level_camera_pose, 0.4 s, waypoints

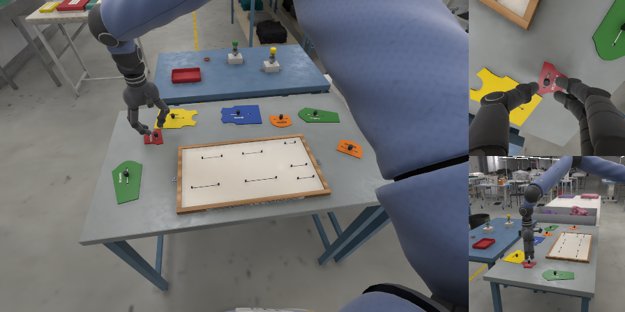R -301 544 620, 0 100 0, -83 0 -56, 28, tips 0 -26 176, 15 24 178, -15 24 178. Base. Camera 605, 0 76 66, 100 0 0
R425636405500600500417500444028t500500500i500500500m500500500 B500500500

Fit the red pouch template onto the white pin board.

R425639406500600500417500444023t500502499i500498500m500498500
